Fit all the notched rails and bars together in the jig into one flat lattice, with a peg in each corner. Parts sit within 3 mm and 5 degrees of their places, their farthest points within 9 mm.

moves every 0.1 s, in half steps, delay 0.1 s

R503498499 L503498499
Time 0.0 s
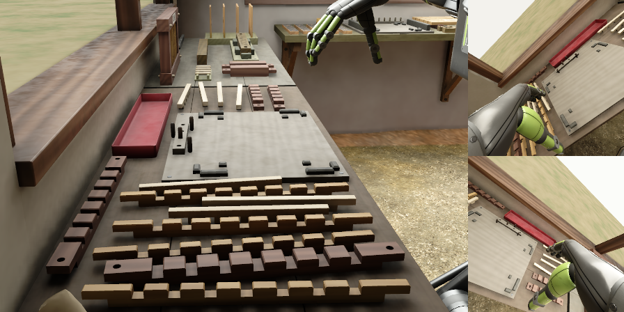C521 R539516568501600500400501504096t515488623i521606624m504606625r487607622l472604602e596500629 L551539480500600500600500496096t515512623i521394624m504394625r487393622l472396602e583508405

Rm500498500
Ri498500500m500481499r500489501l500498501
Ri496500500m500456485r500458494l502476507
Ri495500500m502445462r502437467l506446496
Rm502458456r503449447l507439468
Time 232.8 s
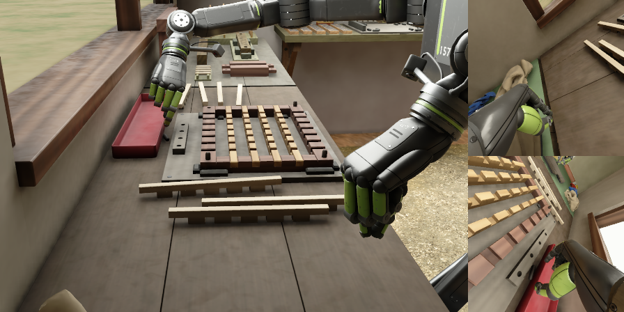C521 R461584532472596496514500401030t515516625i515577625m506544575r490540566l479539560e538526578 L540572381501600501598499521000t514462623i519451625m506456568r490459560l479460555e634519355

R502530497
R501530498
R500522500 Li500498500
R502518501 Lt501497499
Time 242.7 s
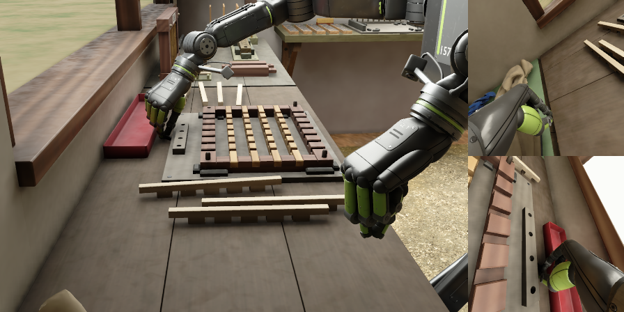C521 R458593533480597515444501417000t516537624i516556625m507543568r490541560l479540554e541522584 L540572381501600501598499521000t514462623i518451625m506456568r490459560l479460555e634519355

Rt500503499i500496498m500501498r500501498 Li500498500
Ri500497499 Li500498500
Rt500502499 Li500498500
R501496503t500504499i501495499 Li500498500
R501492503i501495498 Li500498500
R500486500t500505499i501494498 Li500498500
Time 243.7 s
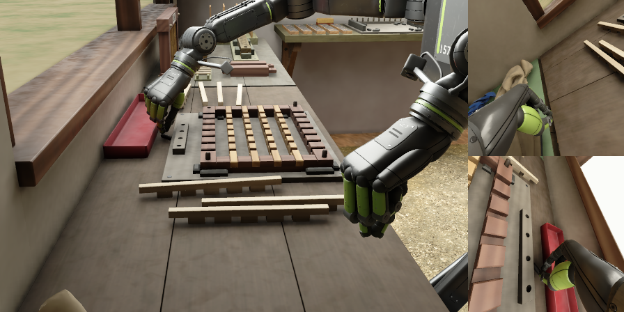C521 R458590533480597515444501417000t515540623i517552624m507544566r490542558l479541553e541520584 L540572381501600501598499521000t514462623i519451625m506456568r490459560l479460555e634518355

R504470500t500497501
R506468501l500500501
R506470501
hold
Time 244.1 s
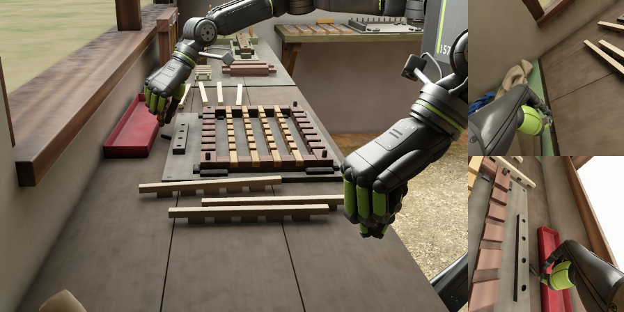C521 R459585533480597515444501417000t515536625i516557626m506543574r490541566l479539560e542517585 L540572381501600501598499521000t514462623i519451625m506456568r490459560l479460555e634518355

R503494499
hold
R502498501
Rt500496501i500505501
Rt500484503i499517503
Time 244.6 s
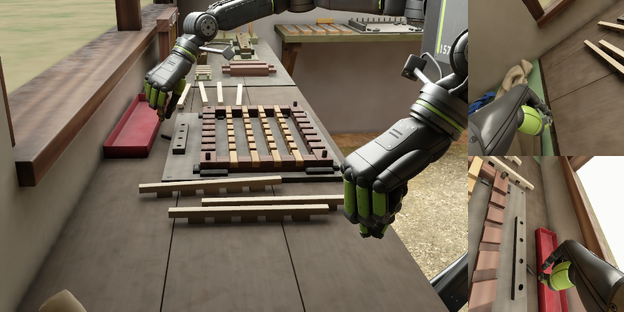C521 R459583533480597515444501417000t515536624i516557626m506543574r490541566l479539559e543516586 L540572381501600501598499521000t514462623i519451625m506456568r490459560l479460555e634518355

Rt500467502i498536501
Rt500462499i498538498
Rt501472497i501524497 Li500497500
Rt500480496i501511498 Li500497500
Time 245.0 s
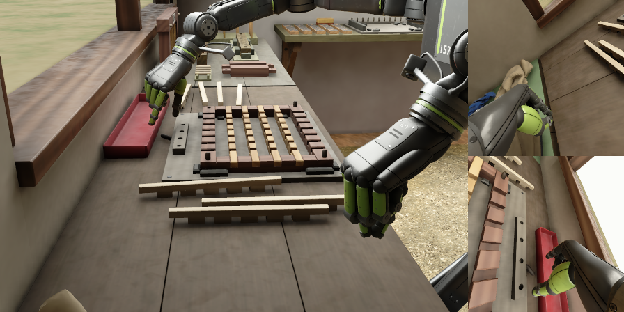C521 R459583533480597515444501417052t515502626i514595627m506543575r490541566l479539559e543516586 L540572381501600501598499521000t514462623i519451625m506456568r490459560l479460555e634518355

Ri501508497 Li500497500
Li500498500
Li500498500
R502498501500498500500t500509501i500492500
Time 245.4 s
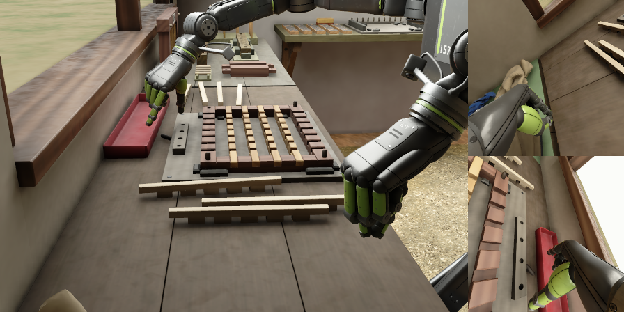C521 R459583533480597515444501417069t515488623i515601625m506543575r490541566l479539559e543516586 L540572381501600501598499521000t514462623i519451625m506456568r490459560l479460555e634518355

R502498501501494503500t500516500i500489500
R503500499502490504500t500515499
R503502499502486504500t500511494i500490490
R500504500502484504500t500512487i500488482
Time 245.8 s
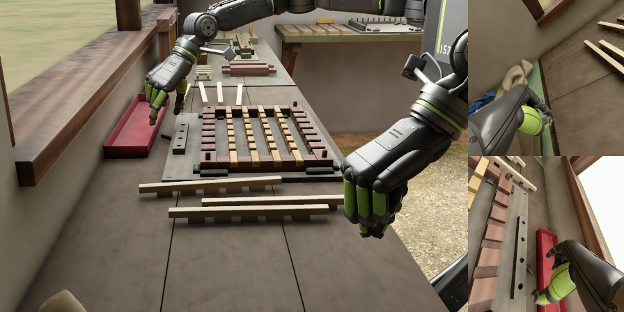C521 R459583533478596515449501414048t515504623i515590625m506543575r490541566l479539559e543517586 L540572381501600501598499521000t514462623i519451625m506456568r490459560l479460555e634518355

R500502500503482507500t501511485i501489484
R501502498503482507500t501511488i501491491
R503502499501482506500t501512494i501490498 Li500498500
R502502501501482506500t500504498i501497499m500500499r500500499
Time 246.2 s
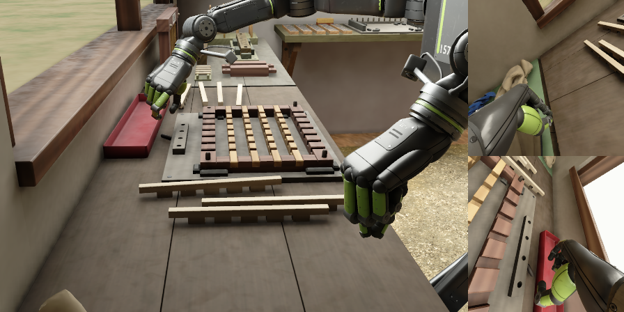C521 R459584533472595514460501408027t516518608i516575608m506543575r490541566l479539559e543519586 L540572381501600501598499521000t514462623i519451625m506456568r490459560l479460555e634518355

R502502501503482507500i500498500m501500500r500499500
R500502500501482506500t500501500i500498500
R500502500501482506500
R501502498500482507500t501504500 Li500498500
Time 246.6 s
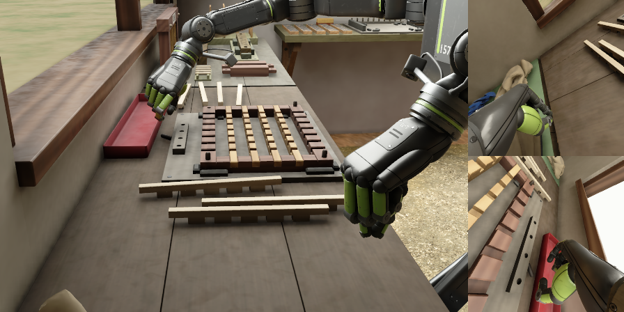C521 R458585533466594510473501404020t516522607i517570608m507543574r490540566l479539559e543522586 L540572381501600501598499521000t514462623i519451625m506456568r490459560l479460555e634518355

R503502499500482507500t501507498i501493498m499500499r500501499l500500499 Li500498500
R502502501501482506500t500501500i500499500m499500500r500501500l500500501 Li500498500
R500502500501482506500t500503499i501496499m500500499r500500499l500501500 Li500498500
R500504500500482507500t500498501i500503501m500500501r500500501l500500501 Li500498500
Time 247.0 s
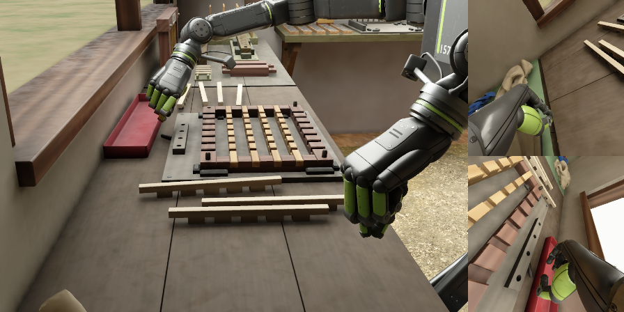C521 R458585532461592506487501401013t517527606i517566607m506543574r490540566l479539559e543525586 L540572381501600501598499521000t514462623i519451625m506456568r490459560l479460555e634518355

R500502500500484507500 Li500498500
R502502501499484506500i499503501 Li500498500
R503500499500486504500 Li500498500
R502500501501490503500 Li500498500
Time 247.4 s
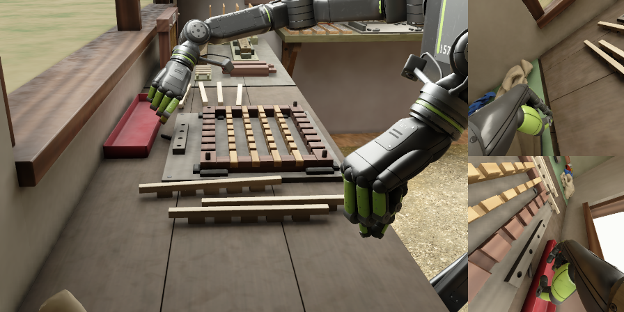C521 R458586532456590500499500400016t517525607i517568608m506543575r490540566l479539560e543528586 L540572381501600501598499521000t514462623i519451625m506456568r490459560l479460555e634518355

Li500498500
Li500498500
Li500498500
Li500498500
Li500498500
Li500498500
Li500498500
Li500498500
R503502499 Li500498500
R503514499 Li500498500
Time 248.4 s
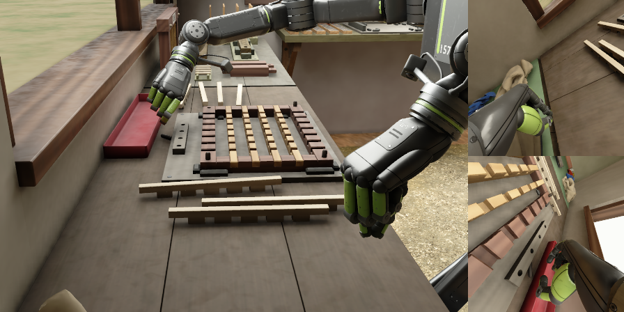C521 R458586532455590499502500400016t517525607i517569608m506543575r490540566l479539560e543529585 L540572381501600501598499521000t514462623i519451625m506456568r490459560l479460555e634518355

R503526499e499508494 Li500498500
R503532502e497510493 Li500498500
R502532501 Li500498500
R502528501
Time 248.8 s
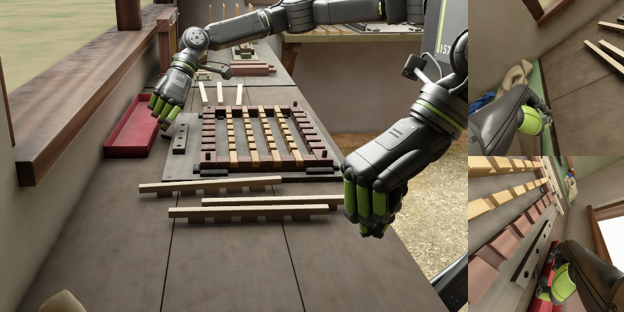C521 R458591531455590499502500400016t517525607i517569608m506543575r490540566l479539560e543530585 L540572381501600501598499521000t514462623i519451625m506456568r490459560l479460555e634518355

R502520501
R502516501
R502512501
R502506501
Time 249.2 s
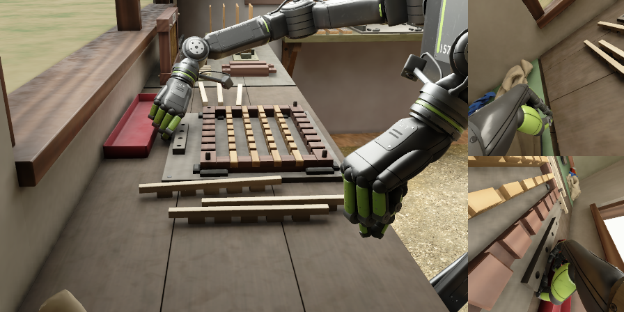C521 R458597532455590500502500400016t517525607i517569608m506543575r490540566l479539560e543533583 L540572381501600501598499521000t514462623i519451625m506456568r490459560l479460555e634518355

hold
hold
Rt500505500i500495500
hold
hold
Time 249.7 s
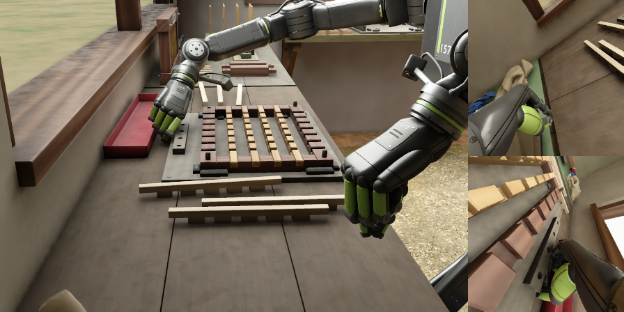C521 R458597531455589499502500400015t517526607i517568608m506543575r490540566l479539560e543534583 L540572381501600501598499521000t514462623i519451625m506456568r490459560l479460555e634518355

R501502503500500500500i501495501
Rt500501500
R502502504t500502500i500495501
Rt500503500i500495500
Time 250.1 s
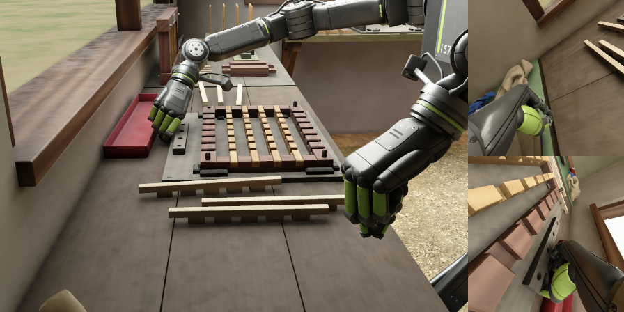C521 R458597531455589499502500400007t517530607i518562608m506543575r490540566l479539560e542534583 L540572381501600501598499521000t514462623i519451625m506456568r490459560l479460555e634518355

Rt500503500i500495500
Rt501503500i501495500
Rt501503499i501495500
Rt500503499i500495500
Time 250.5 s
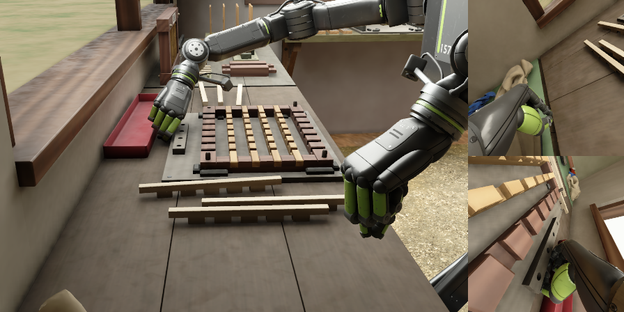C521 R458597531455589499502500400002t517534607i518557608m506543575r490540566l479539560e542534583 L540572381501600501598499521000t514462623i519451625m506456568r490459560l479460555e634518355

Rt500500499i500499499m500500499
Rt500502498i500498498m500500497r500500497l500500498
Rl501500497
Rt501504498i501497499m500500497r500500497
